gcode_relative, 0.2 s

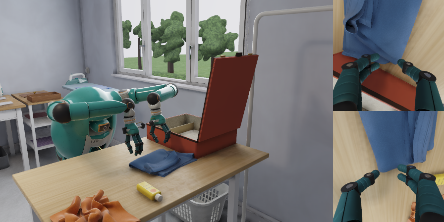R 540 -69 86, 18 -2 -98, 98 -8 18, 40, tips 0 -29 146, 12 28 147, -12 28 146. L 529 135 88, 18 4 -98, -94 -27 -19, 39, tips 0 29 145, 12 -28 147, -12 -28 146. Base. Camera 1547 -903 624, -66 71 -25, 73 68 -1

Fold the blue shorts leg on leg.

T1 G91 G1 X-11.8 Y3.5 Z-5.6 A0.1 B-0.6 C5.7 S39.9
T2 G91 G1 X-13.3 Y1.3 Z-6.5 A0.5 B-0.6 C-4.9 S39.6
